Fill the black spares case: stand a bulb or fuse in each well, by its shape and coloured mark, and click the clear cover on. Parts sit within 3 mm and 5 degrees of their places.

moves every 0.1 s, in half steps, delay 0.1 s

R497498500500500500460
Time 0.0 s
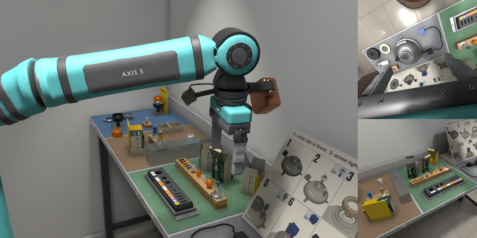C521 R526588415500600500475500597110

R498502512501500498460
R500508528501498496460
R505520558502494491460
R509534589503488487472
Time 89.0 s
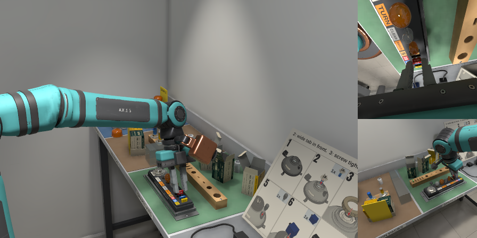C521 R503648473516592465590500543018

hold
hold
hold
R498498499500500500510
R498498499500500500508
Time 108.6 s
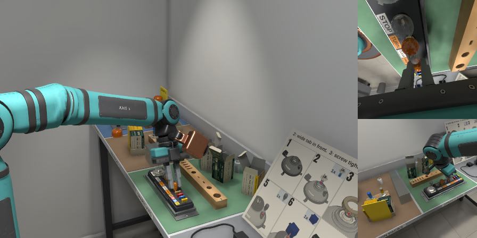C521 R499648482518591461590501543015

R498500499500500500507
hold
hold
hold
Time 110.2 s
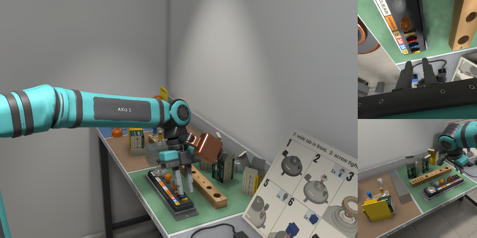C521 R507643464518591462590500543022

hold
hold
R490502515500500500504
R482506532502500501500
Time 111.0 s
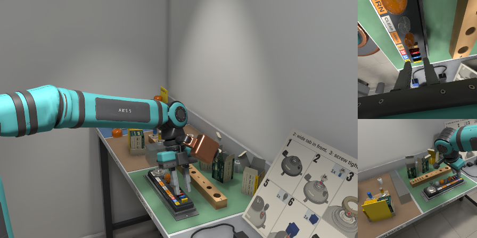C521 R503647472518591463590500543026

R493516509
R496508502
R498502499
hold
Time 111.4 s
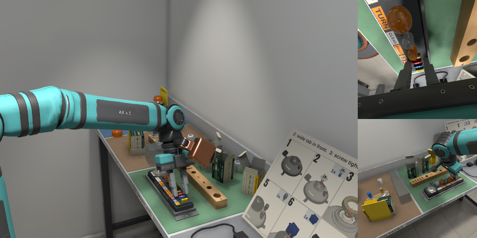C521 R503649473518591464590500543026

hold
R498498499500500500489
hold
hold
hold
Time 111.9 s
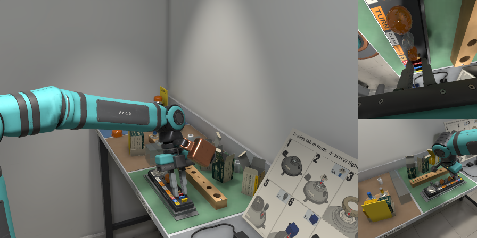C521 R503649473518591464590500543018

R498496499
R500490497
R500484497
R498480499497500498500
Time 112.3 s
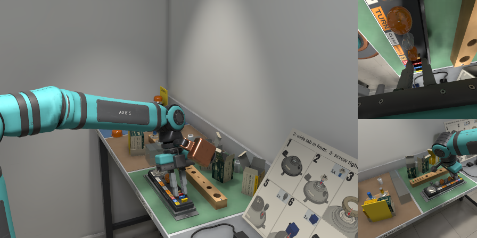C521 R503648473518591464590500543018

R497480500494500495500
hold
hold
hold
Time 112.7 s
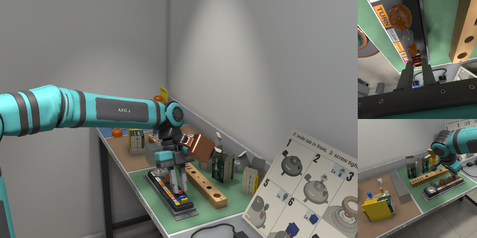C521 R503646473519590461590499543018

hold
R498510499
R498520499499500502500
R498520499
hold
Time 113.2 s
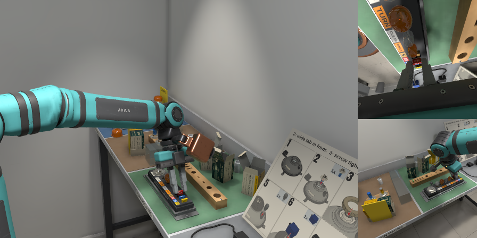C521 R503648473519590461590500543018

R498504499
hold
hold
R498498499500500500510
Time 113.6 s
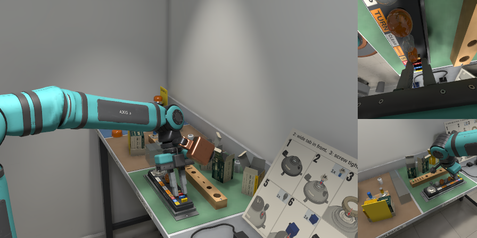C521 R503649473519590460590500543018

R498498499501500498508
hold
hold
R500492497500500500500
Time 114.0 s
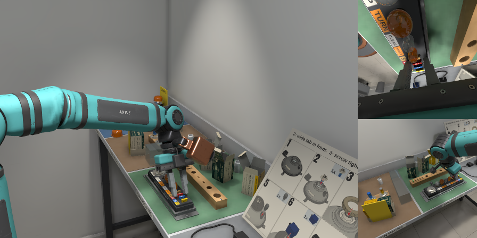C521 R503649473519590461590499543026

R500480497
R505470484
R515464461502500501500
R522468443503500502500
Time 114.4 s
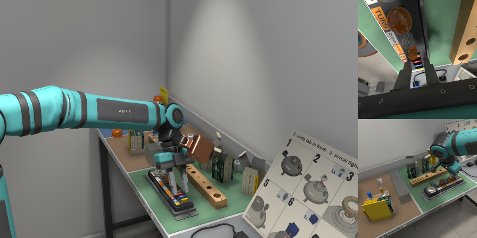C521 R504646472519590461590500543026

R524476440
R518484451
R511492470
hold
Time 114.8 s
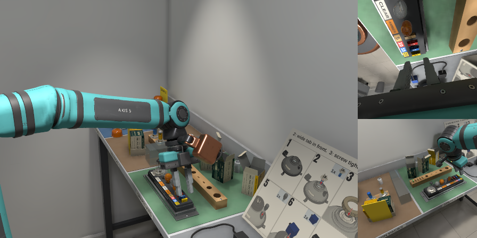C521 R507643464518591462590500543026

hold
R500498497
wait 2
R493488512
R486482527498500499500
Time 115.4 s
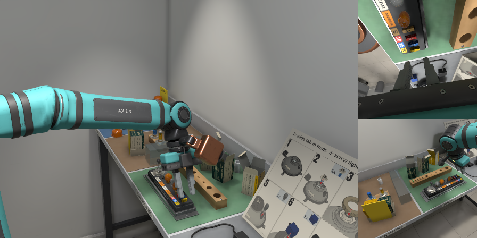C521 R507643464518591462590500543026

R471484559497500498500
R461498579494500498500
R464520574
R475540551
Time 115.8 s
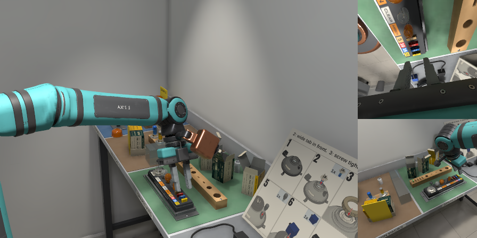C521 R503642474519589459590500543026

R486544524
R493536509
R496520502
hold
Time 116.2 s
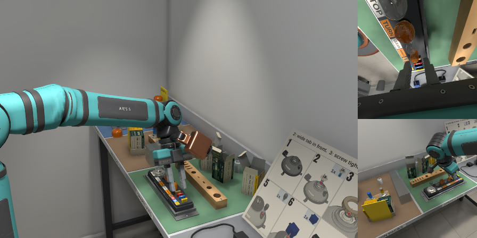C521 R501648477519589459590500543026

hold
hold
hold
R500498497500500500488
hold
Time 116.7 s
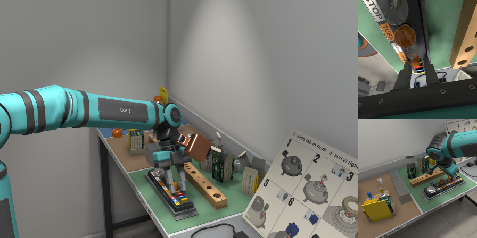C521 R501649477519589459590501543026

hold
hold
R498494499
R498488499
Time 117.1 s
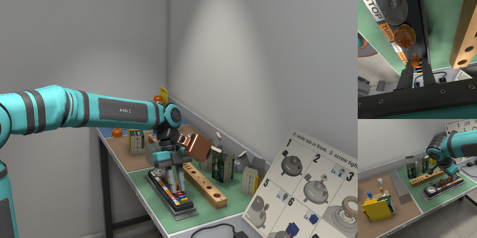C521 R501648477519589459590501543018

R498482499504500501500
R498480499512500504500
R498482496513500506500
R498488496512500504500
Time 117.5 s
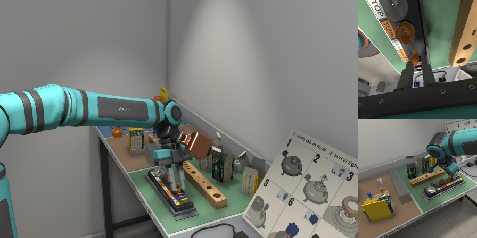C521 R501646477518591463590500543018

hold
R498496499
hold
hold
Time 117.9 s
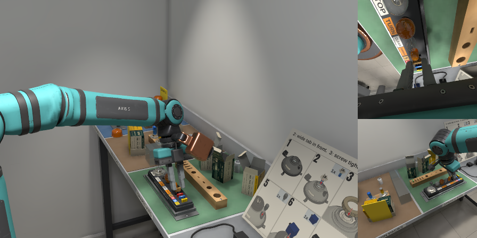C521 R501646477517592465590500543018

R498500499
R498510499
R498520499
R498520499
